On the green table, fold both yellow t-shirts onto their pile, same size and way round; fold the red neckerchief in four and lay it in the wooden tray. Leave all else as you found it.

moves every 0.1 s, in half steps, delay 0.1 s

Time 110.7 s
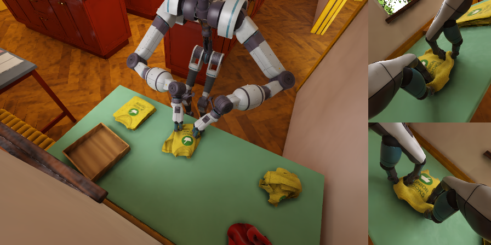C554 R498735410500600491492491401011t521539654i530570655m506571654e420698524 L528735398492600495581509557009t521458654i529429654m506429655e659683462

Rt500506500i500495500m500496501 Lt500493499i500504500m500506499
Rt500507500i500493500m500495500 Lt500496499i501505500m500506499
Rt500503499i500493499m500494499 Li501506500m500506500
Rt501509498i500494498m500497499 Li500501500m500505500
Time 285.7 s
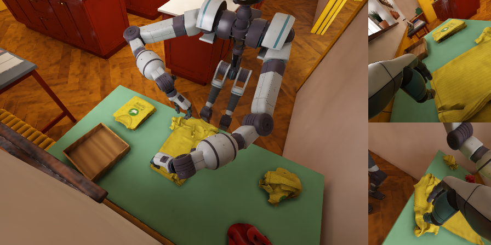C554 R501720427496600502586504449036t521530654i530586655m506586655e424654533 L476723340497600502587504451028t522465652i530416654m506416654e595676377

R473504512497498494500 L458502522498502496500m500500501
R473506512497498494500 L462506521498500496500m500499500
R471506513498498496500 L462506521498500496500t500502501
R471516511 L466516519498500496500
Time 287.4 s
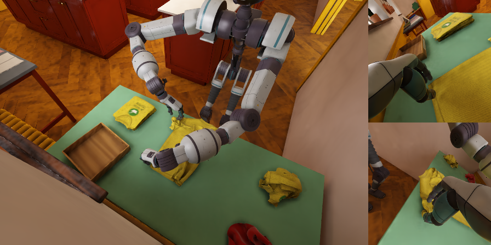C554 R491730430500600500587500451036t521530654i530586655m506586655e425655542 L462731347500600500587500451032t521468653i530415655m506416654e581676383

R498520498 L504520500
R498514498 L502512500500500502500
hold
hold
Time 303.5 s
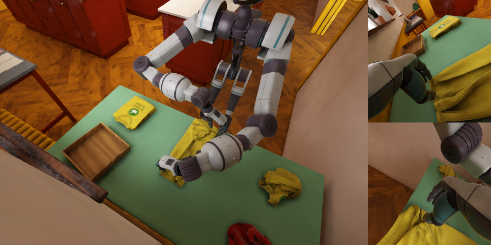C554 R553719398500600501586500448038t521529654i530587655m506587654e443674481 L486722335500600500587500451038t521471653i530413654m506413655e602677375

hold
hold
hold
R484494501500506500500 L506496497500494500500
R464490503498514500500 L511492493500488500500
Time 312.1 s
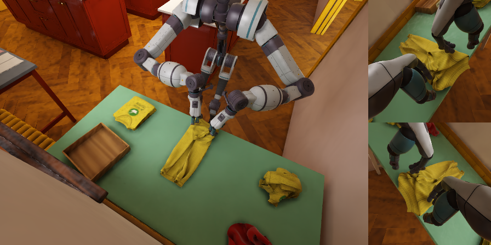C554 R524727424502597525492525403038t521529654i530587655m506587654e438683512 L558727402520597515579475556038t521471653i530413654m506413655e678679442

R508520499498500500500 L503520508
R506520501 L503518510
R504514502 L501512508
hold
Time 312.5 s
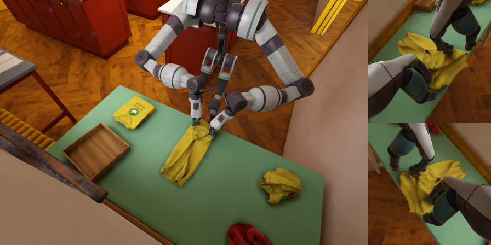C554 R526731424502597524492524403038t521529654i530587655m506587654e439685513 L559730404520597514579476556038t521471653i530413654m506413655e678680443

hold
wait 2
L500502500
R500502500
R500504500 L502504500
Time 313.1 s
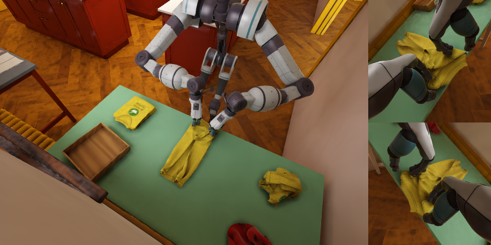C554 R526731424502597524492524403038t521529654i530587655m506587654e439685513 L559731404520597514579476556038t521471653i530413654m506413655e678680443

R500506500 L502504500
L502504500498500500500
R500504502 L500504500
R500504502
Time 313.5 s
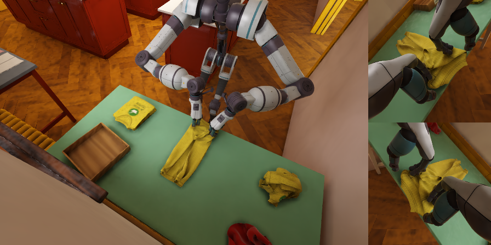C554 R526732425502597524492524403038t521529654i530587655m506587654e440685513 L559732404520597514579476557038t521471653i530413654m506413655e679680444

L500504502
R500504500
R500504500 L500504500
hold
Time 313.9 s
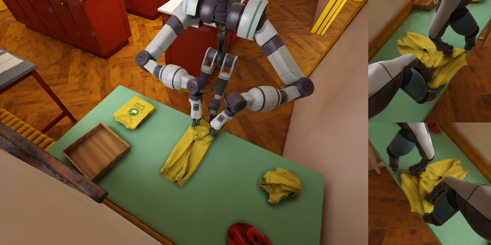C554 R526733425502597524492524403038t521529654i530587655m506587654e440686513 L559732404520597513579476557038t521471653i530413654m506413655e679680444

L500502500
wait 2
R502502504 L502502504
R505502508 L507502509
R507504511 L509502515
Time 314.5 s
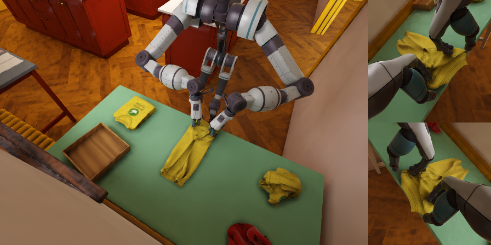C554 R526733425502597524492524403038t521529654i530587655m506587654e440686514 L559733404520597514579476557038t521471653i530413654m506413655e680680445

R507504513 L510500517
R507504513 L510502517
R507504513 L512502517
R507504513i500499500 L512502517
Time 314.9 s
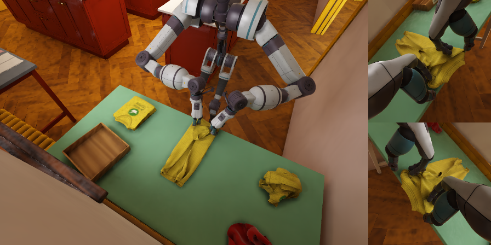C554 R527734428502597523492524403038t521529654i530587655m506587654e440687515 L561733408520597513579476557038t521471653i530413654m506413655e682679446

R507502513 L510502517
R507500511 L510500517
R507500511m500499500 L509500515
R507502511 L509500515
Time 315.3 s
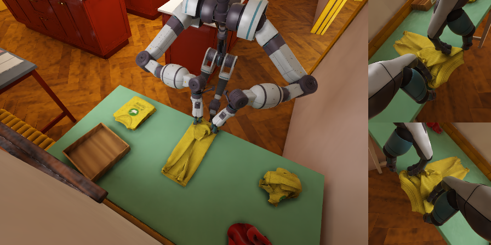C554 R529734430502597523492523403038t521529654i530586655m506587654e440688515 L563733411520597513579476557038t521471653i530413654m506413655e685678447

R507502513 L510500517
R505500510 L507500513
R503500506i500501500
hold
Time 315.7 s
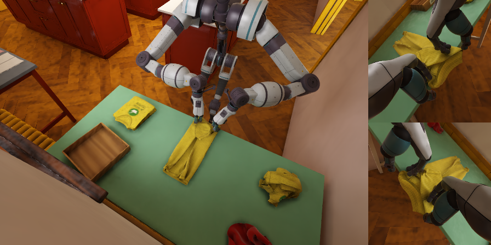C554 R530734432502597523492523403037t521529654i530586655m506586654e440689516 L565733414520597513579476557038t521471653i530413654m506413655e687677448

R500502500 L500500500
Rm500501500
hold
hold
hold
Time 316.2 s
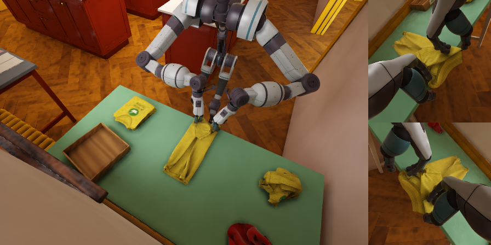C554 R530734432502597524492524403038t521529654i530587654m506587654e440689516 L565733414520597514579476557038t521471653i530413654m506413655e687676448

R502502502 L502502504
R504502504m500500501 L507500509
R505502508 L509500515
R505500508 L509500515
hold
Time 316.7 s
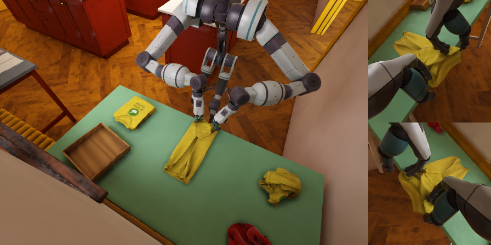C554 R531734433502597523492523403038t521529654i530587654m506587655e440689516 L566733417520597513579476557038t521471653i530413654m506413655e689675449

hold
hold
hold
Rm500500499
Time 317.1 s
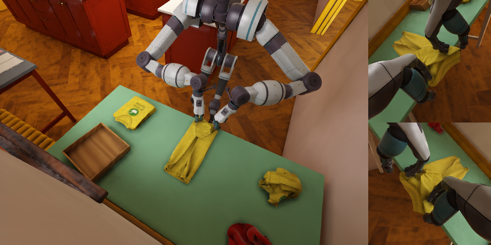C554 R531734434502597523492524403038t521529654i530587654m506587655e440689516 L567733417520597514579476557038t521471653i530413654m506413655e689675450

hold
R500498500t500499499i501501500m500502499 L500496500i500499500m500499500
R498480500498500500500t500497500i501504501m500504500 L500480500500500502500t500503500i500497500m500496500
R498456500496500498500i501505500m500504500 L500458498498500504500
R496434498492502499500t500498500i500503500m500502500 L498440496495498508500m500498500
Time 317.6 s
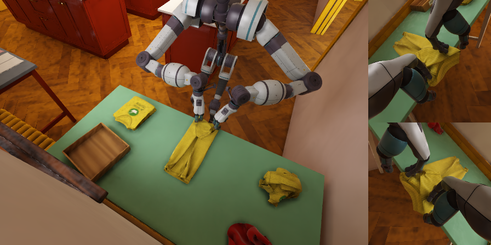C554 R530730433502598522492522403043t521527653i531590655m506590654e439688516 L566729417518597513579477557042t521473653i530411655m506410655e690673449

R494430497490502501500i499500500e487474489 L495436492495498510500
R486444483490502503500i499499500e487474489 L488448479495498508500
R479462468492502501500e491476489 L479464464497498506500
R469478448494504501500 L467476445497498506500
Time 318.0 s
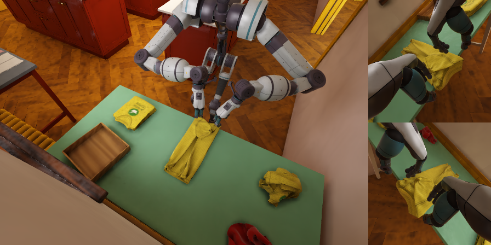C554 R528719430502599515491516402044t521526653i530590655m506591654e437683514 L564718413512599510579484559044t521474653i530410655m506410655e690671448

R460480433494502501500 L458480431496498504500
R453482420492502501500 L450482416494498505500
R448484412492502501500e497476484 L446484408495498507500
R444488407492502501500e498474480 L443488403495498507500
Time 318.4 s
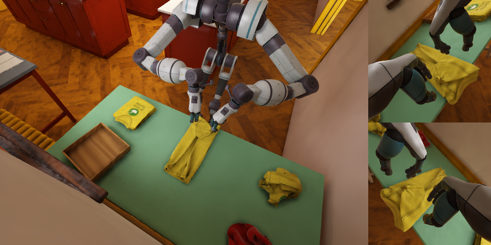C554 R519715415502599512489512401044t521526653i530590655m506591654e436680511 L554715397509599507579489560044t521474653i530410655m506410655e679677442

R443488403492502501500e500476478 L441488401495498507500
R446494406492502501500e506484479 L443494405495498507500
R448494410492502501500e508486479 L446496408495498507500
R450496416492502501500e510486479 L450498414494498505500
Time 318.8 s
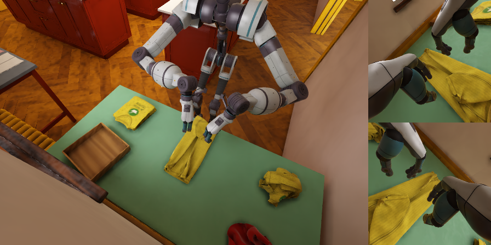C554 R508713396501600508488508401044t521526653i530590655m506591654e438675506 L543713378505600505579493561044t521474653i530410655m506410655e664682435

R453502420494502501500e512488477 L451500418494498503500
R455504422494502501500e514488475 L451504420496498502500
R455506422494502501500e518488474 L451506420496498502500
R455508422494502501500e520488472 L453510420496498502500
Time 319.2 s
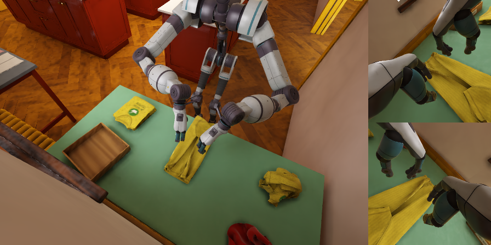C554 R499714380501600505486505401044t521526653i530590655m506591654e441672501 L533714362503600504578495562044t521474653i530410655m506410655e650683429

R455508422494502501500 L453508420494496503500
R453512422 L453512422
R455514422494502501500 L451514420496498504500
R455516420 L451516420496498504500
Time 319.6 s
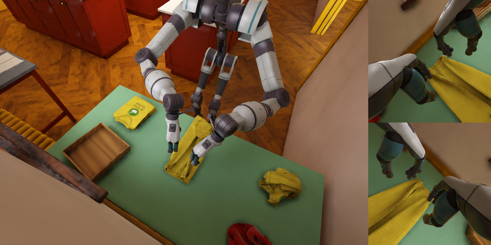C554 R490716364501600503485503401044t521526653i530590655m506591654e446670494 L523716346502600503577497563044t521474653i530410655m506410655e635683424

R457520423494502503500e535484463 L453520422
R464516435 L462518435494498503500
R472512452496502502500 L472514452
R486510477 L486510477496498500500
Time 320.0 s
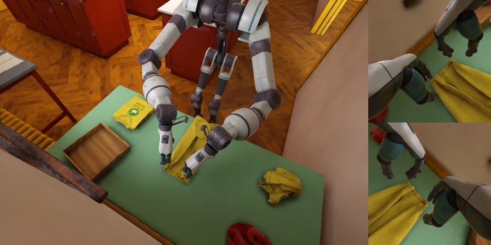C554 R482719351501600502484502401044t521526653i530590655m506591654e453667487 L515719333500600502577499564044t521474653i530410655m506410655e621681421

R495502492
L502500500
R502500500498500500500 L502500500
hold
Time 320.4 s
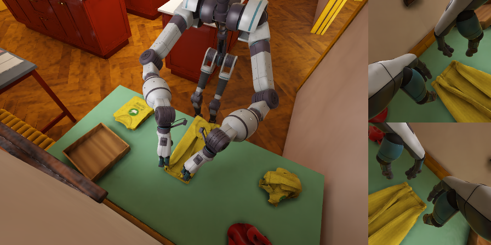C554 R482719350500600501484501401044t521526653i530590655m506591654e453667487 L514719332500600501577499564044t521474653i530410655m506410655e620681420

R502504498t500503500i500496500m500497500 L498504498t500495500i500503500m500504500
R504510496t500505500i500495500m500496500 L496508496i500505500m500505500
R507516491m500496500 L491514493t500498500i500501500m500501500
R511522485t500501500m500500501 L487520491t500494499i500503500m500501500
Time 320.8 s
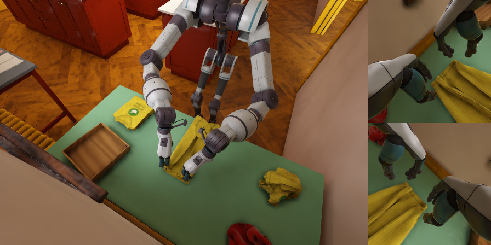C554 R482721349500600500484500401036t521530653i530586655m506587654e455667486 L514721331500600501576499564036t521470653i530414655m506414655e619681420

R509526485t501505499i500496499m500499500 L487526491t500499500i500501500m500501500
R509528487498502500500t500499500i500499500m500501500 L489530493498498500500t500497499i500502499
R505528492t500504499i500497499m500498499 L492528495t500501500i500501500
R504526496t500498500i500502500m500499500 L496528498t500501500
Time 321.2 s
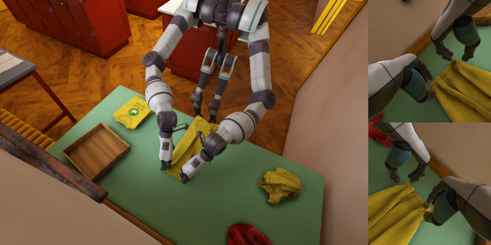C554 R484727347501600500483500401033t521532653i530583654m506587654e459669484 L511726330500600500576500565032t522468653i530415654m506415655e616683421

R500526498t500501500i500499500 L500528498
R500528500t500504500i500497500m500499500 L500532500
R502526500t501509498i500494499m500498499 L498528500e502506502
R500520500t500498500i500502500m500499500 L500524500e504504502
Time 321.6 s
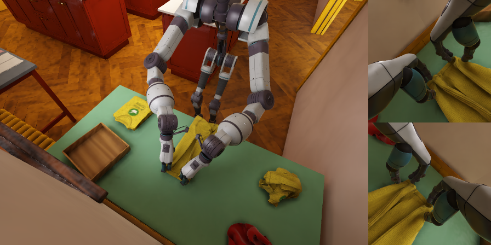C554 R484732347500600500483500401026t522536652i530580654m506585654e460671484 L511732330500600500576500565033t521469653i530415654m506415655e615684422

R500514500t500495501 L500512500
Ri500505501 L500504500
hold
hold
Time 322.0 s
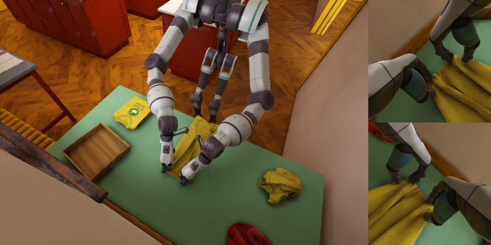C554 R484733347500600499483500401033t522531653i530585655m506585654e461672484 L511734329500600500576500565033t521469653i530415654m506415655e615684422

R500500500
hold
R500502500 L500504500
R500504500 L500506500
R500506500 L500506500
R500506500 L500506500
R500506500 L500506500
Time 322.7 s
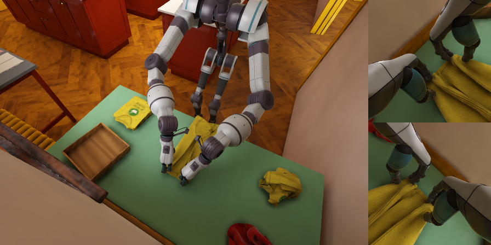C554 R484734347500600499483500401033t522531653i530585655m506585654e461673484 L511735329500600500576500565033t521469653i530415654m506415655e615685422

R500508500 L500506500
L500504500
R500506500 L500506500
Rt500499500
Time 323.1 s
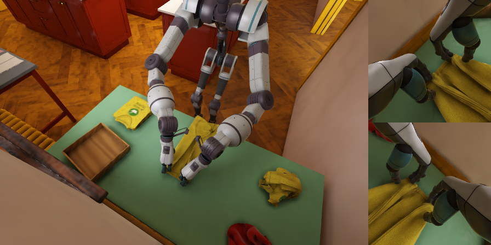C554 R484735347500600499483499401033t522531653i530585655m506585654e461673484 L511736330500600500576500565033t521469653i530415654m506415655e615685422

R500506500 Li500499500
L500504500
L500506500
R500504498 Lt500501500
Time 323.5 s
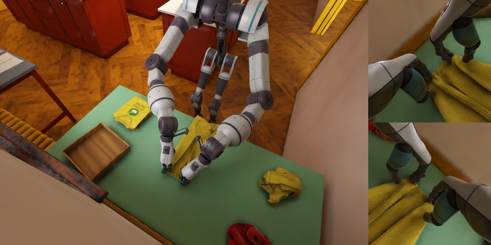C554 R484736347500600499483499401033t521531653i530585655m506585654e461673485 L511736330500600500576500565033t521469653i530415654m506415655e615685422

Rm500501501
hold
Ri500501500 Lt500501501i501500501
R498504500
hold
Li500499500
Lt500501500
R500506500t500503500i500497500m500497500 Lt500495500i500505500m500504500
R500506502t500505500i500496500m500495500 L502506502t500494500i500506500m500505500
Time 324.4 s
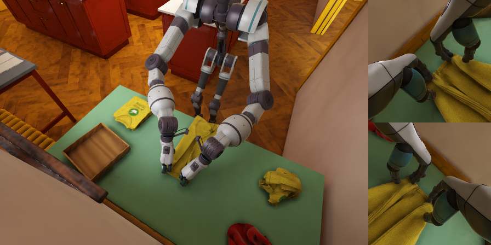C554 R484736347500600499483499401034t521531653i530585654m506585654e461673485 L511736330500600499576501565033t521469654i530415655m506415655e615685422

R500506504i500496500m500495500 Lt500494500i500506500m500505500
R500506504t500504500i500496500m500495500 L504508504t500494500i500507500m500505500
R500506504t500504500i500496500m500495500 L504508504t500494500i500506500m500505500
R500506504t500504500i500495500m500495500 L504508504t500493500i500507500m500505500
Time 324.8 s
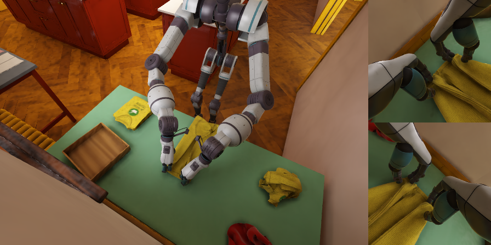C554 R484736347500600499483499401024t521535653i530580654m506579654e461674485 L511736330500600499576501565020t521463654i530422655m506421655e616686423

R500506504t500504500i500495500m500495500 L504508502t500493499i500508499m500505500
R500508504t500504500i500495500m500495500 L504508502t500493499i500508499m500505500
R500508504t500504500i500495500m500495500 L506508503t500493499i500508499m500505500
R501506506t500505500i500495500m500495500 L506508503i500506500m500505500
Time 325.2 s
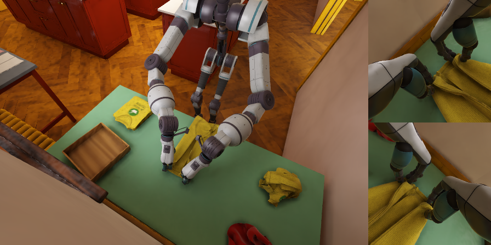C554 R485736348500600499483499401014t522539653i530574655m506574654e460674486 L512736331500600499576501565007t521456654i530430655m506427655e617686423

R501508506t500505500i500495500m500495500 L506508503t500495500i500507500m500506500
R501508506t500505500i500494500m500495500 L504508504t500494500i499502499m500506500
R500508504t500506500i500494500m500495500 L504510504m500506499
R500508504t500506500i500493500m500495500 L506510503t500494499m500506499
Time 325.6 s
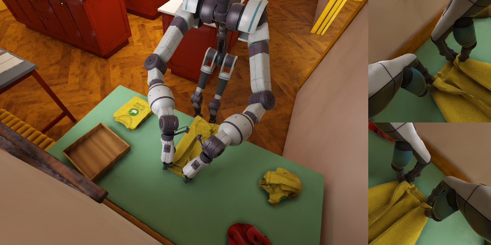C554 R485736349500600499483499401006t522543654i530570655m506569655e459675487 L513735332500600499576501565000t521453654i530432656m506433655e618686423

R500508504t499507499i500492499m500494499 Lt501493498i500509498m500502499
Rt499503499i500494499m500496500 Lt501486495i500514496m500504497
Rt500512497i500491497m500496498 Lt502479492i499518494m501506496
Rt501520494i499487495m501494497 Lt502477491i499518493
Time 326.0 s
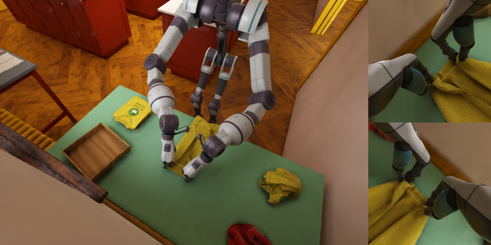C554 R485736350500600499483499401002t522544655i530566656m506565655e459675487 L513736332500600499576501565000t521452654i530432656m506435654e619686423

Rt502526491i499484493m501493496
Rm501493497 Lt502478492m500505498
hold
hold
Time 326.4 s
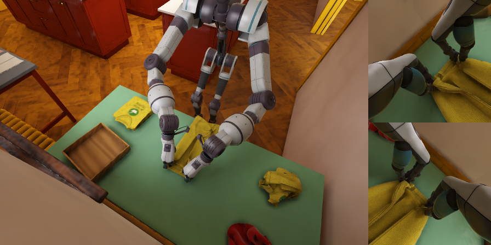C554 R485736350500600499483499401000t522544655i530563655m506565655e459675487 L513736332500600499576501565000t522451654i531433656m506439653e619686423

hold
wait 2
R500496502500500500500 L502496504500500502500
R500482504498500500500 L507482505498500502500
R501462508494500501500 L511464509496502504500
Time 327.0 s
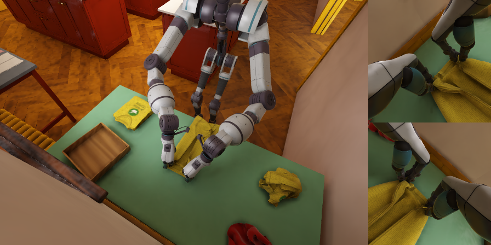C554 R485735350500600499483499401000t522544655i530563655m506564655e458675487 L513735332499600499576501565000t521451654i531432656m506441652e621687424

R503446512492500503500 L513448515495502507500
R508442517490500503500 L516442521495500507500
R510444521490500501500 L516444525495500507500
R512450527490500501500e466496527 L520450526493500509500
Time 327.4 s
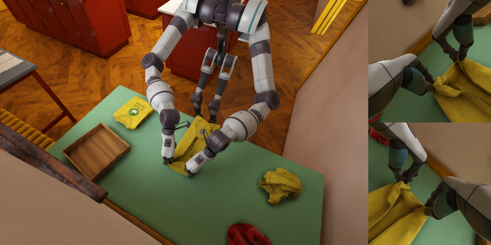C554 R486725352498600493483493402000t522544655i530563655m506563654e452674491 L516725335495600495576507565000t521450654i531433656m506441652e628686424

R513450531488500501500e464498529 L521452530493500511500
R519452538486500503500e465504533 L525452536493498511500
R522456544486502503500e469510535 L526454540491498511500
R522458546488502501500 L526458542491500511500
